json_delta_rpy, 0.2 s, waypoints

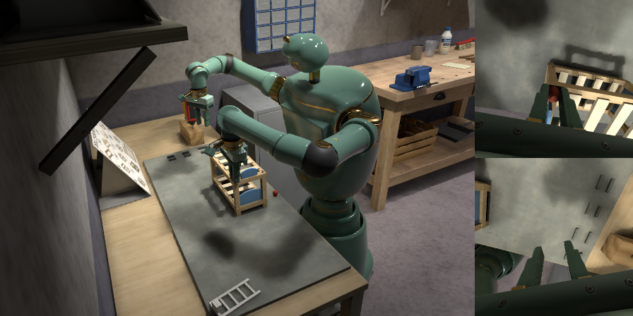R 458 -313 198, 0 0 -100, 50 -87 0, 33. L 501 111 169, -1 -7 -100, -1 -100 7, 17. Base. Camera 852 991 763, -33 -81 -48, -91 41 -7

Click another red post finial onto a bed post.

{"right": {"position": {"x": -0.3, "y": 0.3, "z": 0.4}, "grip": 0.34}, "left": {"position": {"x": -0.2, "y": 0.3, "z": -0.6}, "rotation": {"roll": 0.2, "pitch": 0.5, "yaw": 0.0}, "grip": 0.29}, "base": {"forward": -0.1, "left": 0.0, "turn_left": 0.0}}
